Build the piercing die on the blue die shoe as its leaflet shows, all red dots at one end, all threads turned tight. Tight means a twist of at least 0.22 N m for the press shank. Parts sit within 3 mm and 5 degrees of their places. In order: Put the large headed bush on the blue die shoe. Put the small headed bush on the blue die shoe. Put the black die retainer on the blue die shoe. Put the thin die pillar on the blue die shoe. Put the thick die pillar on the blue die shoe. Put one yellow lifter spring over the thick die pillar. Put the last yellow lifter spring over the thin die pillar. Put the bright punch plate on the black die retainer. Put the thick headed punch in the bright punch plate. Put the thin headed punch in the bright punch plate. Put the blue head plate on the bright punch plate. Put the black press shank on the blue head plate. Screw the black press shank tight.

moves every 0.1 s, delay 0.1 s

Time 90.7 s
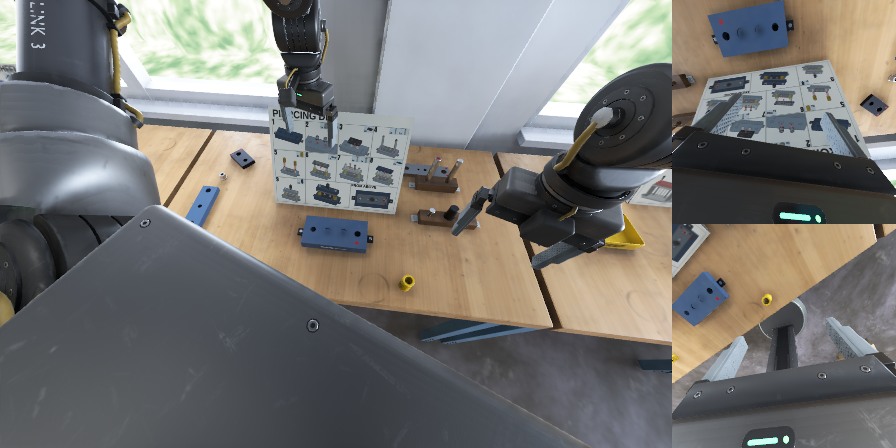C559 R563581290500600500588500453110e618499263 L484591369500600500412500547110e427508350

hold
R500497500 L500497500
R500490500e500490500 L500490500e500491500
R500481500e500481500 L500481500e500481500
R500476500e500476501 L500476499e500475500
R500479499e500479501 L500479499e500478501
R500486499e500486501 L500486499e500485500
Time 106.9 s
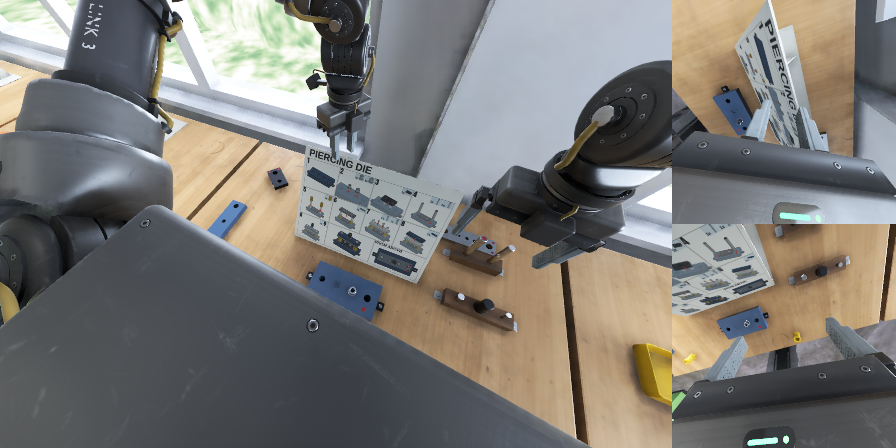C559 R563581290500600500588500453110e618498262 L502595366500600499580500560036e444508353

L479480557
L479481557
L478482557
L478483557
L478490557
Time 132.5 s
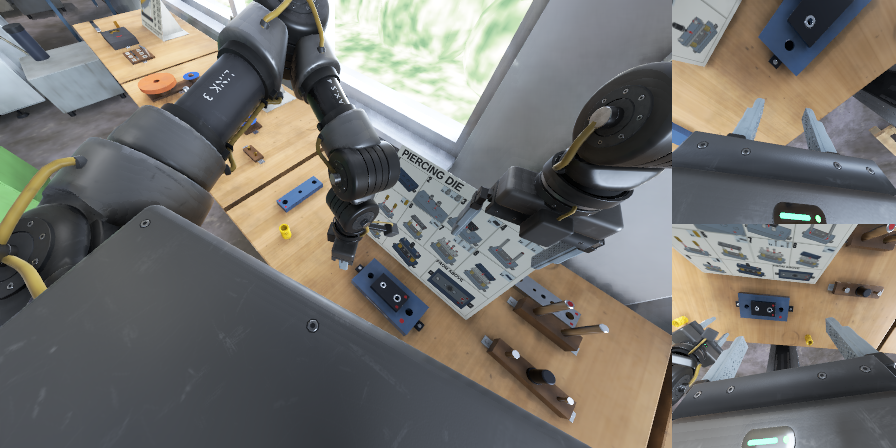C559 R563582289500600500588500453110e617499262 L507635308500600500473500404054e482532352

B435501497
B434500499
L501500501 B438500501
B445500500
B455500499
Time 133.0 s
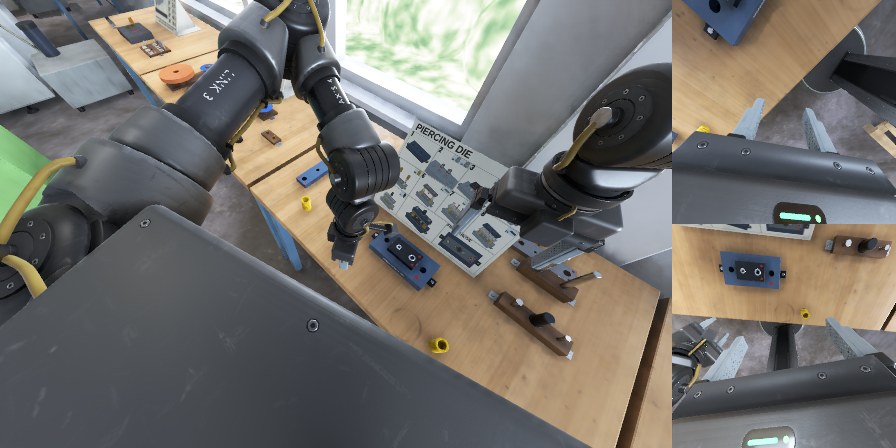C559 R563581290500600500588500453110e618499264 L507634308500600500473500404054e483532354

B466500500
B480500500
hold
hold
hold
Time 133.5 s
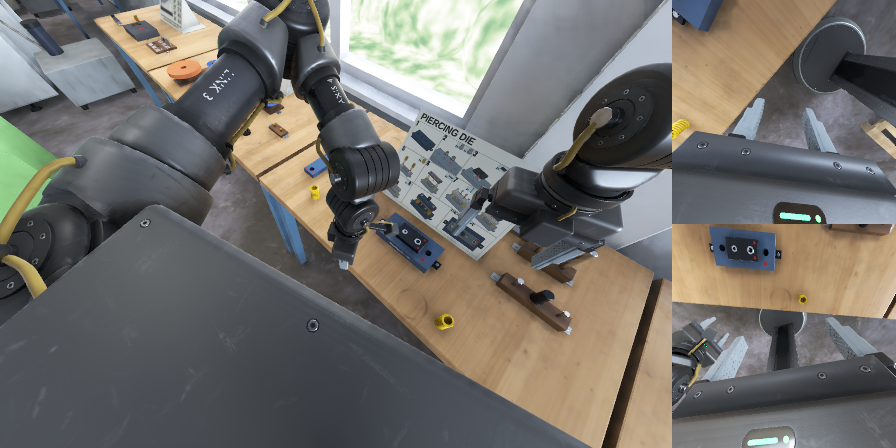C559 R563581290500600500588500453110e618499263 L507634308500600500473500404054e483532353

hold
hold
hold
hold
hold
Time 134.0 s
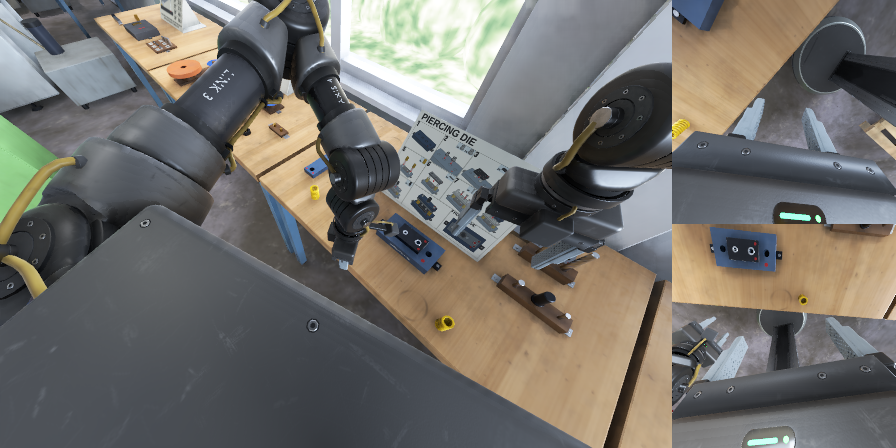C559 R563581290500600500588500453110e618499263 L507634308500600500473500404054e483532353

hold
R508503502500504500460e503497494
R517506502500508500460e507495488
R529511504500514500460e511494482
R538514506500518500460e516501482
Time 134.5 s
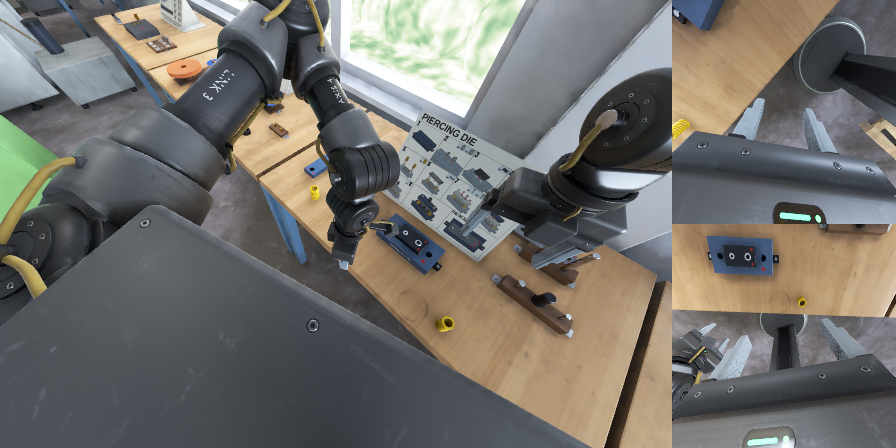C559 R569584291500600500584500445083e620497259 L507634308500600500473500404054e483532353

R544516508500521500460e521509483
R545517509500521500471e523516486
R544517509500521500500e523518487
R543517509501521500500e520517487
R542517508501521500500e515509486
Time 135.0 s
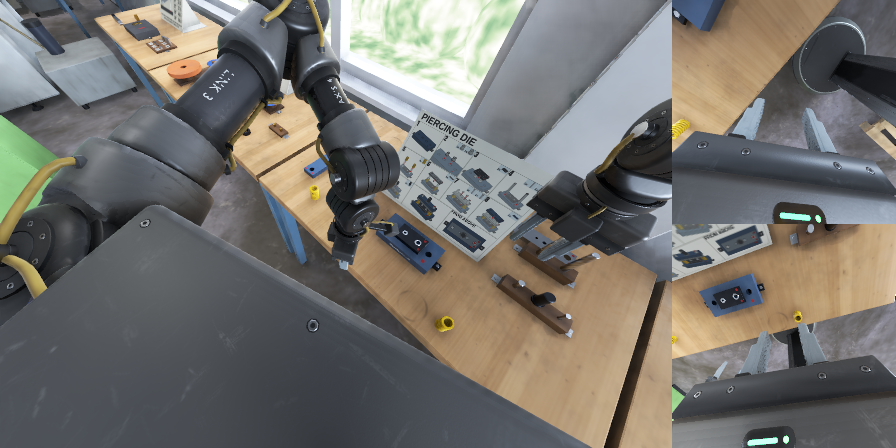C559 R589592295499600500560500420040e630504252 L507634308500600500473500404054e482532353

R543517507500521499500e512507487
R543516508500521499500e512509489
R543516508500521499500
R544516509501521500500
R544517508500521500500
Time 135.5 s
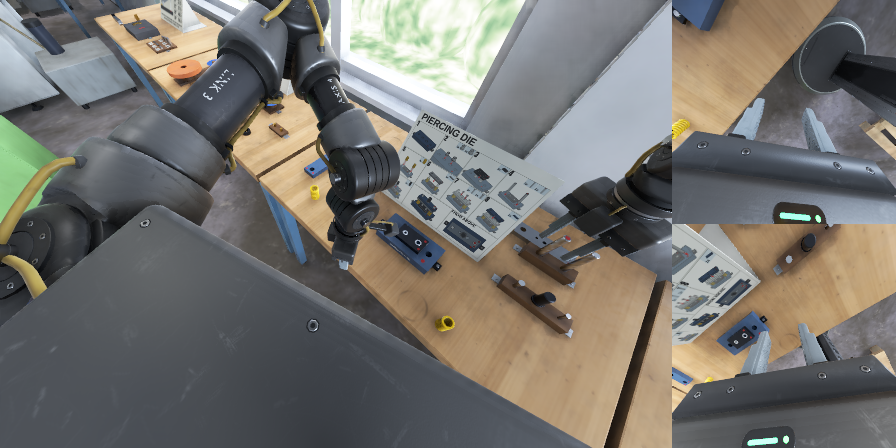C559 R610599299500600500530500404040e636509247 L507634308500600500473500404054e482532353

R544517508500521500500
R544517508500521499500
R543516509501521499500
R543516508500521499500
R543516509500521499500
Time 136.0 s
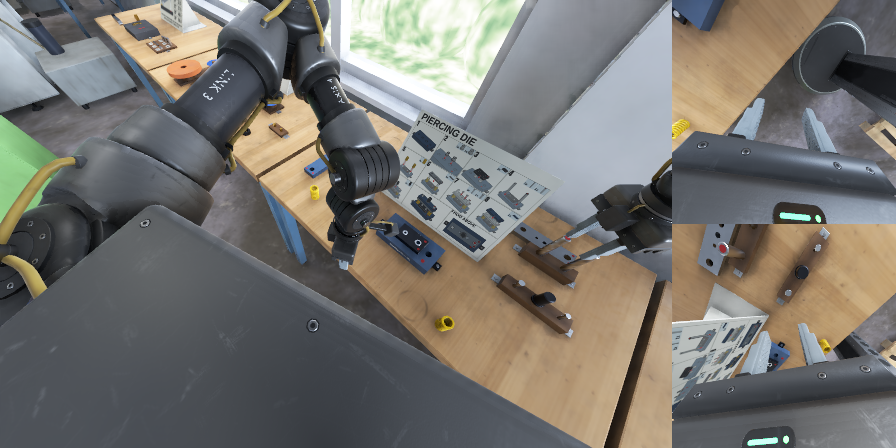C559 R630607303499600500495500400040e641517246 L507634308500600500473500404054e482532353

R543517508500521499500
R543517508501521500500
R543517508501521500500
R543517508500521500500
R542517509500521499500
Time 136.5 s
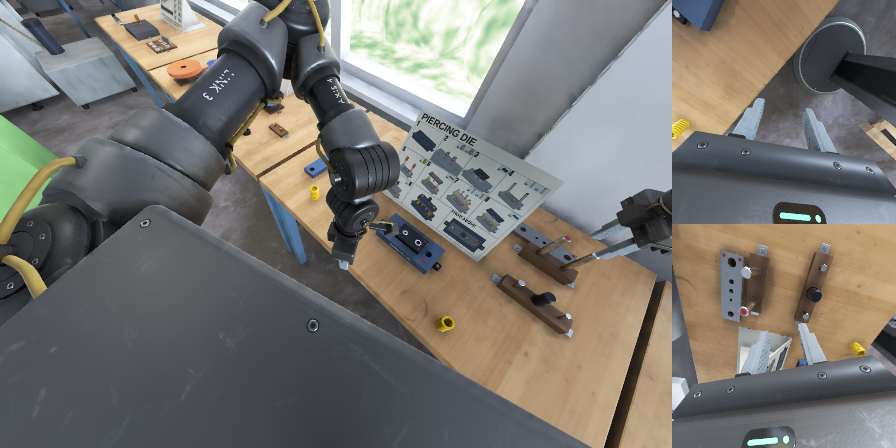C559 R651616307499600500461499408040e642526250 L507634308500600500473500404054e482532353

R541518509500521499500
R538519509501521499500
R534521507500520499500
R528522506500518499500
R518520504500513499500
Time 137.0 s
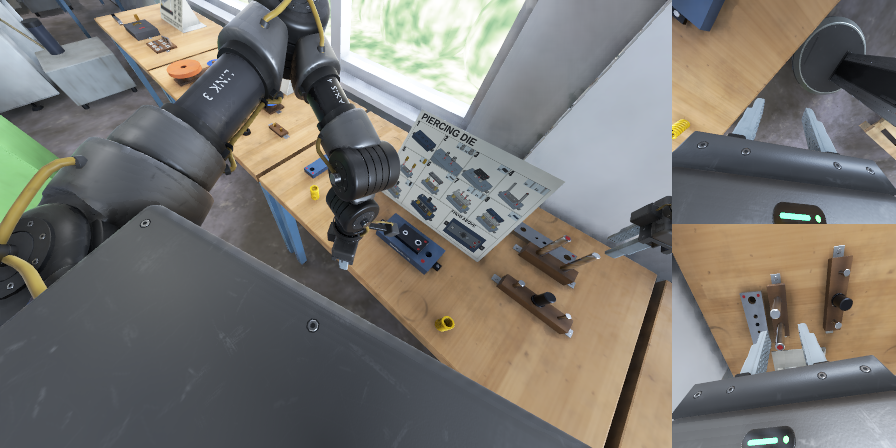C559 R668625311500600500433499426040e638537259 L507634308500600500473500404054e482532353

R508515502501508500500
R502508501
hold
hold
hold
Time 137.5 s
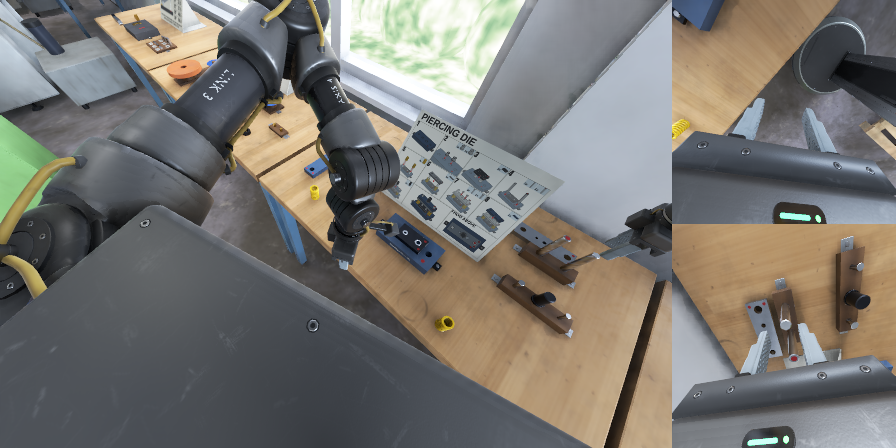C559 R671629311499600500428500431040e638541261 L507634308500600500473500404054e482532353

hold
R499505500
R499512500
R499521499
R499527499
R499531499
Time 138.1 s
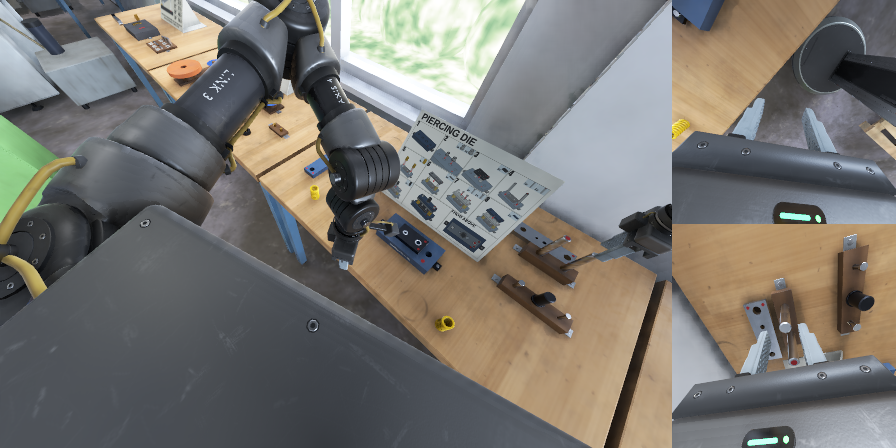C559 R671634311500600500428500431040e638545262 L507634308500600500473500404054e482532353

R499529500500500499500
R500522500
R500514500
R500506500
hold
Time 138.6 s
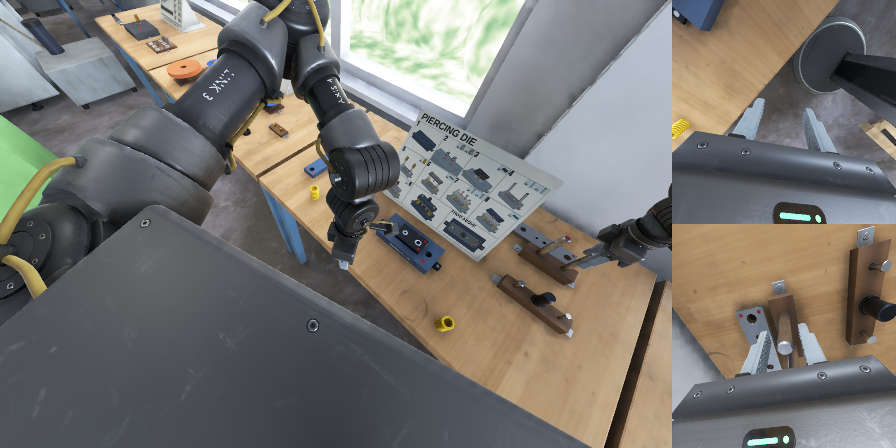C559 R670645311500600500428500431040e637552263 L507634308500600500473500404054e482532353

hold
R500500500500500500460
hold
hold
hold
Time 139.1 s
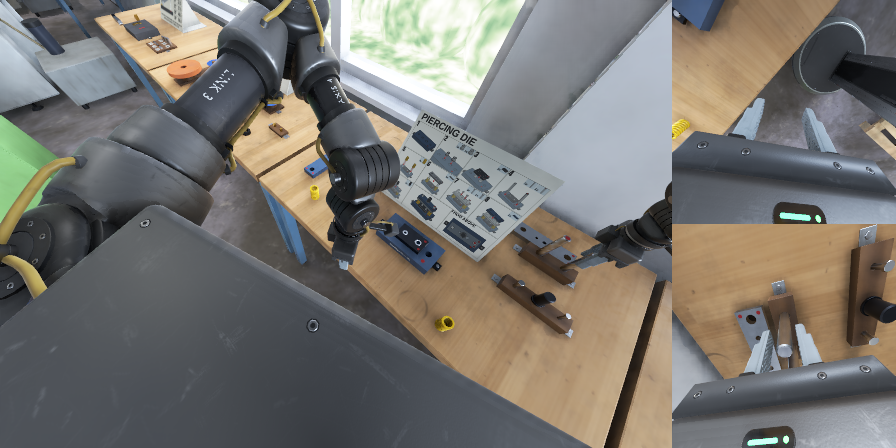C559 R670646311500600500428500431018e637552263 L507634308500600500473500404054e482532353

hold
hold
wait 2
R500492500
R500484500
R500473500
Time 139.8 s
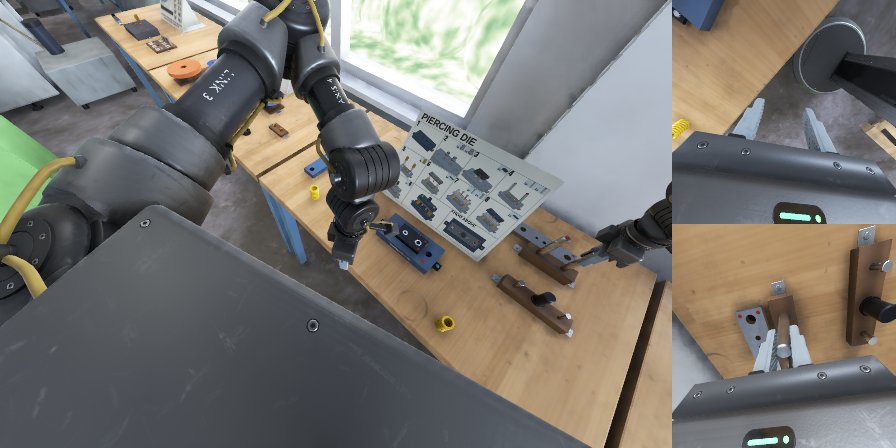C559 R670643311500600500428500431018e637550262 L507634308500600500473500404054e482532353

R497465501
R485464502500501500500
R471468504500502500500
R455479506500503500500
R446487508500503500500
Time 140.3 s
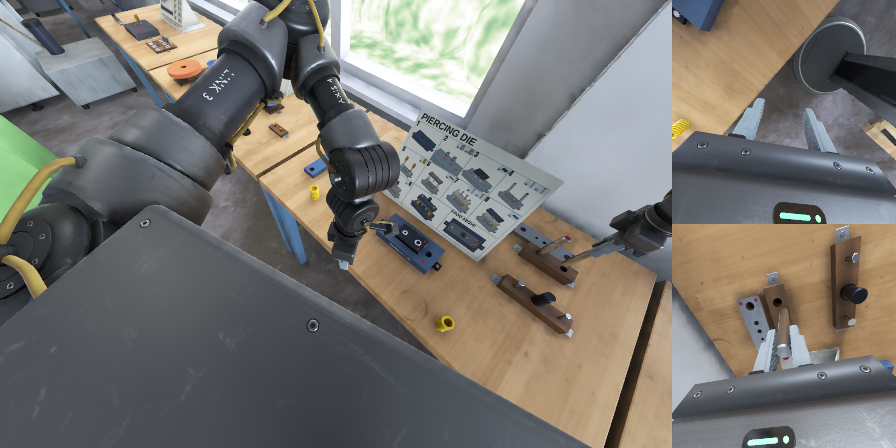C559 R661630312501600500426501432018e640539258 L507634308500600500473500404054e482532353

R439495509500503501500
R437498509500503501500
R438499509500504501500
R438499509500504500500
R438499510500503500500
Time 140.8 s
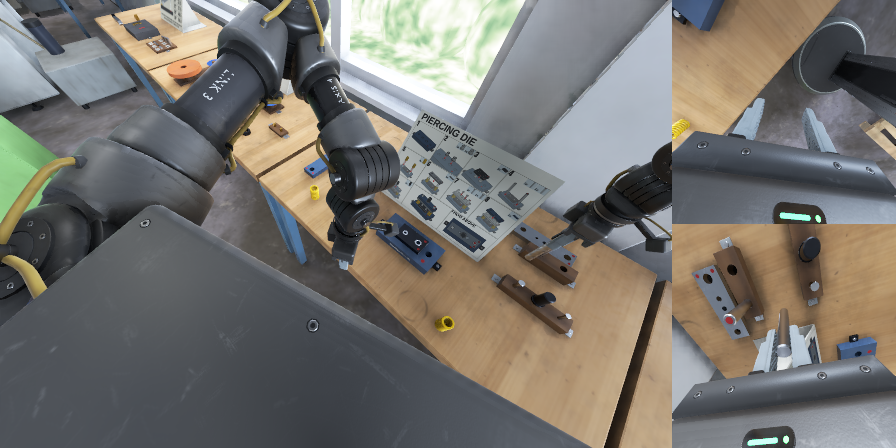C559 R633629316501600500423501437018e638537259 L507634308500600500473500404054e482532353

R438499511500503500500e483497523
R439499514500503501500e478493527
R440499516500503501500e474494530
R441499518500503501500e472499531
R442498519500504500500e469502532
